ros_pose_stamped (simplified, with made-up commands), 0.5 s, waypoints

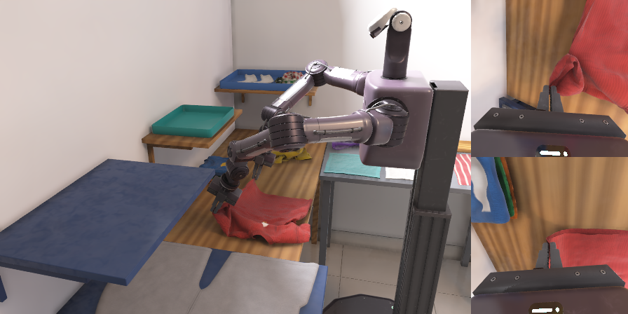R 557 -156 870, 27 7 -96, -96 2 -27, 3. L 627 174 885, 47 -9 -88, -88 -4 -47, 3. Base. Camera 161 1365 1624, 28 -88 -39, -96 -29 -3
right_pose: {position: {x: 0.5575, y: -0.1559, z: 0.8700}, orientation: {x: -0.696, y: 0.703, z: -0.073, w: 0.123}}
right_gripper: {position: 0.0032}
left_pose: {position: {x: 0.6265, y: 0.1741, z: 0.8851}, orientation: {x: -0.693, y: 0.678, z: -0.205, w: 0.136}}
left_gripper: {position: 0.0028}
base: {forward: 0.0000, left: 0.0000, turn_left: 0.000}

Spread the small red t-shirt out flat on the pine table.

right_pose: {position: {x: 0.5701, y: -0.1572, z: 0.8633}, orientation: {x: -0.693, y: 0.705, z: -0.080, w: 0.130}}
right_gripper: {position: 0.0000}
left_pose: {position: {x: 0.6383, y: 0.1753, z: 0.8780}, orientation: {x: -0.690, y: 0.677, z: -0.213, w: 0.143}}
left_gripper: {position: 0.0046}
base: {forward: -0.0002, left: 0.0002, turn_left: 0.000}
